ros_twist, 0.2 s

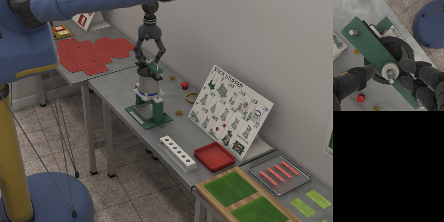R 581 -214 324, -2 1 -100, -79 61 2, 41, tips 0 -34 177, 15 30 178, -15 29 178. Base. Camera -200 -2009 1330, 36 75 -56, 90 -43 1

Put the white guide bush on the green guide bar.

twist: {linear: {x: 0.000, y: 0.000, z: 0.000}, angular: {x: 0.00, y: 0.00, z: 0.00}}
gripper: {position: 0.039}
thumb: {thumb_x: 0.000, thumb_y: 0.015, thumb_z: -0.001}
index: {index_x: 0.000, index_y: 0.000, index_z: 0.000}
middle: {middle_x: 0.000, middle_y: 0.000, middle_z: 0.000}
cmd_vel: {linear: {x: 0.000, y: 0.000}, angular: {z: 0.00}}
